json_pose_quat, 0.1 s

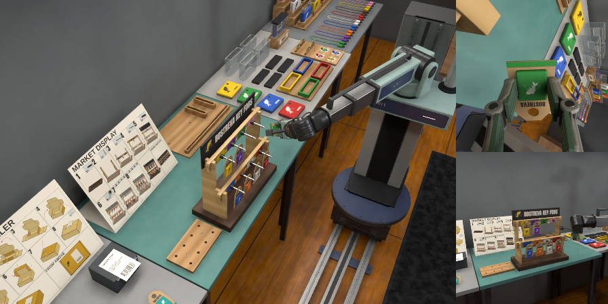R 552 -391 958, -51 -60 -62, -43 -44 79, 35. Base. Camera 1893 95 2148, -64 -35 -68, -48 88 0
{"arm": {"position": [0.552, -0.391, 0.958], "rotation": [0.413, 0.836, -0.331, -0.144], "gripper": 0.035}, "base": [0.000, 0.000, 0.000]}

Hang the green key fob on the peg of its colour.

{"arm": {"position": [0.568, -0.380, 0.979], "rotation": [0.461, 0.842, -0.189, -0.206], "gripper": 0.029}}
